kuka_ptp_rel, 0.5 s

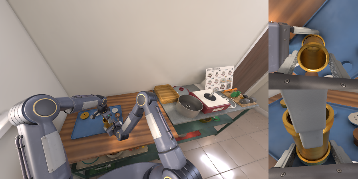R joints -15 74 12 109 4 -54 144, 501 113 22, 71 51 -49, 58 -82 0, 71. L joints -8 45 7 92 -32 52 -16, 505 114 100, 0 0 -100, 77 63 0, 65. Torso joints 510. Base. Camera 57 -18 755, 75 -16 -64, -21 -98 0

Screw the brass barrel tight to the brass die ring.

R: PTP_REL {A1 -0.03, A2 -0.13, A3 0.02, A4 0.06, A5 0.08, A6 0.07, A7 -0.02}
R: GRIP(57.5)
L: PTP_REL {A1 8.91, A2 1.64, A3 13.26, A4 -0.02, A5 -10.84, A6 4.57, A7 -52.38}
L: GRIP(52.0)
SET_torso({t1 -0.8})
